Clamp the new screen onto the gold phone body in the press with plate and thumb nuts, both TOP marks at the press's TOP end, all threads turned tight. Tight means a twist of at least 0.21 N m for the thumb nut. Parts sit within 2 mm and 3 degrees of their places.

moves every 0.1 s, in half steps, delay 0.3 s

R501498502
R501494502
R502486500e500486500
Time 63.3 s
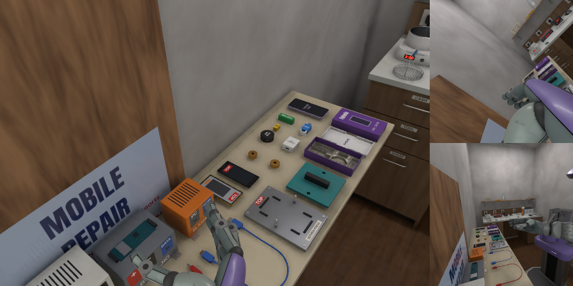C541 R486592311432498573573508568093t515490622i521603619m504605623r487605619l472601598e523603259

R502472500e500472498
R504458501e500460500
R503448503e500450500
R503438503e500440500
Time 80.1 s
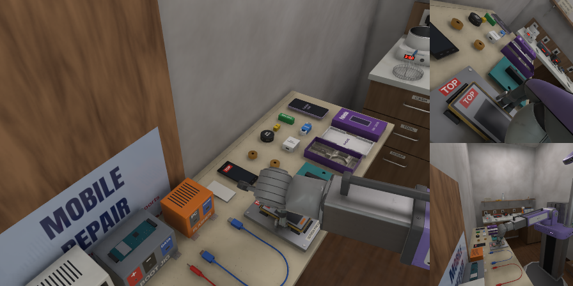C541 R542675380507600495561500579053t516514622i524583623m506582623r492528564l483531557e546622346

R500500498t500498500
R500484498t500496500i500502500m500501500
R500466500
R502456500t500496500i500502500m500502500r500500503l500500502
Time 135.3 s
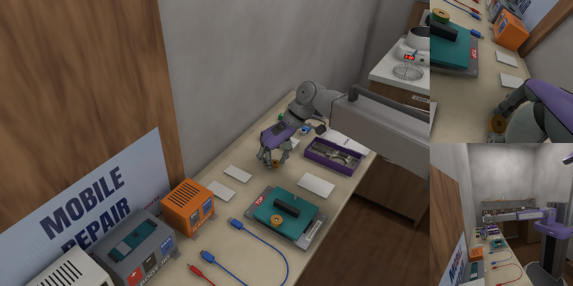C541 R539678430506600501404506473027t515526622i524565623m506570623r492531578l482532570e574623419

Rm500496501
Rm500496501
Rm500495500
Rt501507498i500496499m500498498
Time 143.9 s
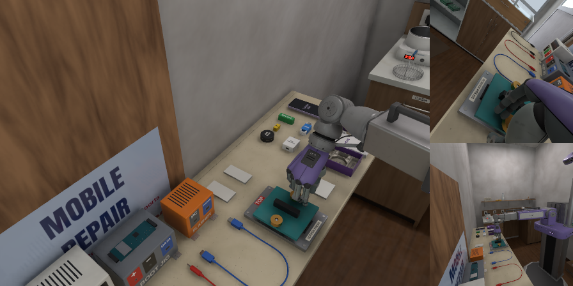C541 R551669390505600505429507430033t515525621i524570623m508574624r492531577l482532569e580616390

R491504496m499495499
R497502497m500496499
Rm500497499l500501501
hold
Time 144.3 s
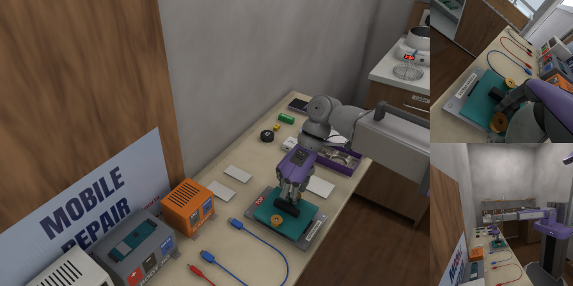C541 R547670392505600505429507430033t515524621i524571623m506573624r492531577l482532569e576616392

Rm500499500r500500501
R494496509l500500501
R480492522
R478492538
R492494548t500501500
R506498541
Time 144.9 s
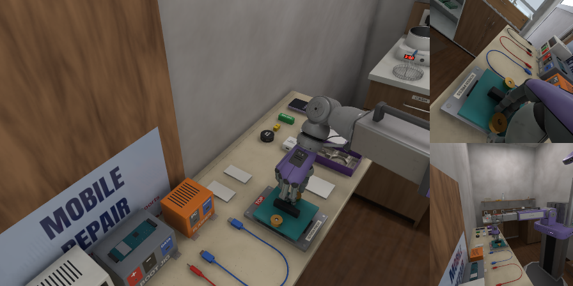C541 R546670393505600505429507430031t515524621i524570623m506570623r492531578l482532570e575616394

R514498518
R520498503
R528498505502500500500
R534498504
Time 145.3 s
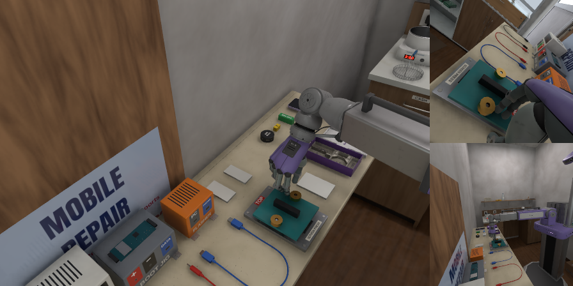C541 R544669401505600504429507430031t515525622i524570623m506570623r492531578l482532570e574616400

R538500495i501498500
R540500479i502498500
R536498470i502501501
R530498464
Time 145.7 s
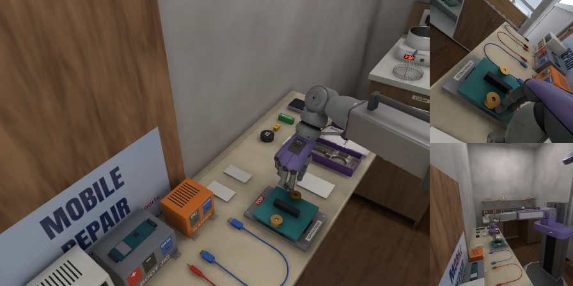C541 R549669402505600505428507431030t515525622i522570622m506570623r492531578l482532570e579616400

R522498462
R507500463m501504501
R492500465m501506502
R480502472m501507502
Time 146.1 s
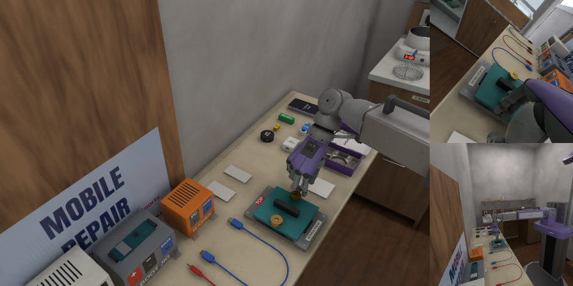C541 R556669397505600505429507430028t515525622i524570623m506566622r492531578l482532570e585615394

R468502486m501509502
R463500501m500510503
R459500517m500510503
R461502532m499504501
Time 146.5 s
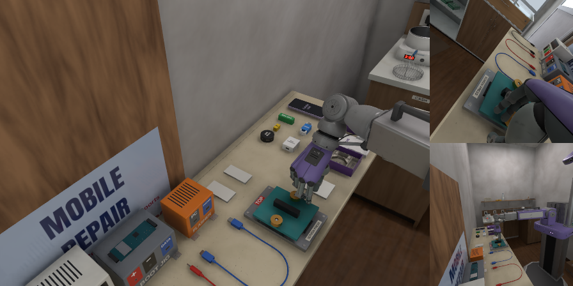C541 R555669391505600505429507430027t515525622i524570623m507565621r492531578l482532570e583616390

R468502537m498499500
R478500538i499499499m498497499
R492500539i498494499m499495499
R508500535i497491499m500495499
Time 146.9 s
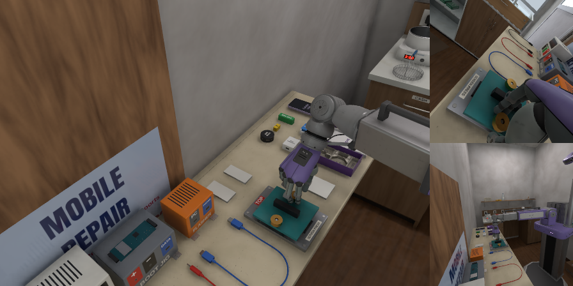C541 R547669394505600505429507430035t515525622i526573624m507577624r492531578l482532570e576616394

R522500528i498489499
R533500515i498488498
R538500497i500488498
R540498481
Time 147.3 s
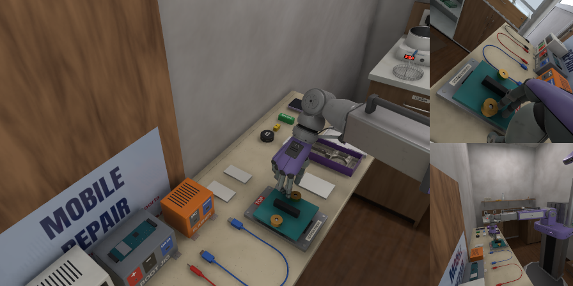C541 R545669400505600505429507430035t515525621i524578623m506572624r492531578l482532570e575616399

R535498474i501499500
R529498468i501504501
R521500464i501506501
R510500461i501505501
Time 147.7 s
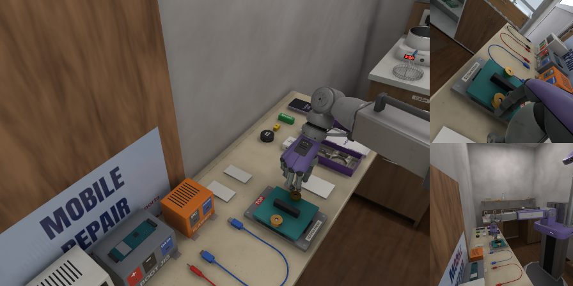C541 R553670400505600505429507430027t515525622i523564621m506570623r492531578l482532570e582616398

R495500464m501506501
R480500472m501507501
R468500486m501508502
R463500501m500509502
